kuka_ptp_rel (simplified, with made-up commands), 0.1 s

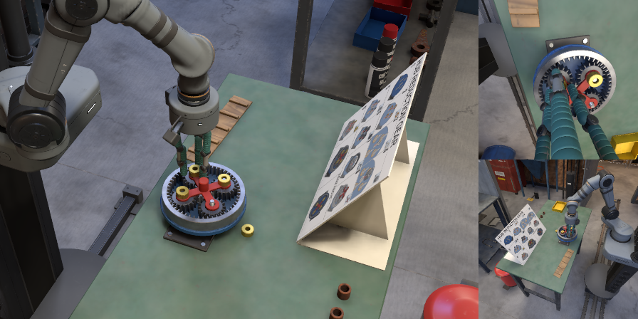R joints 42 -71 17 119 -13 51 -110, 441 44 93, 0 0 -100, 81 58 0, 34. Torso joints 752. Base. Camera 858 -919 1135, -22 68 -70, 94 34 3

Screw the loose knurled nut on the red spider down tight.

PTP_REL {A1 0.32, A2 -0.09, A3 0.33, A4 -0.45, A5 0.34, A6 0.16, A7 -9.56}
GRIP(20.8)
